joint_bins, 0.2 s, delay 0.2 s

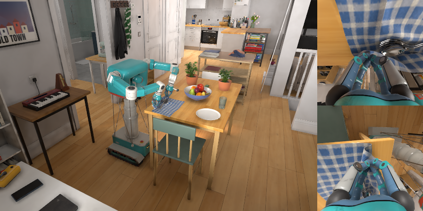R joints 78 42 -68 99 96 -95 -64, 411 -129 60, -25 0 -97, -70 69 18, 2, tips 0 -6 125, 8 0 124, 0 10 124, -10 0 126. L joints 79 42 -70 99 -82 92 29, 410 123 58, -25 -2 -97, 71 -69 -17, 0, tips 0 6 124, 8 0 126, 0 -7 122, -10 0 123. Torso joints 330. Base. Camera 1305 -1604 931, -45 77 -45, 87 50 -1

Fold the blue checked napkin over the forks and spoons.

127 113 126 88 136 117 104 0 128 128 128 128 128 128 128 128 128 128 128 128 126 113 125 90 136 138 105 0 128 128 128 128 128 128 128 128 128 128 128 128 128 128 128 128
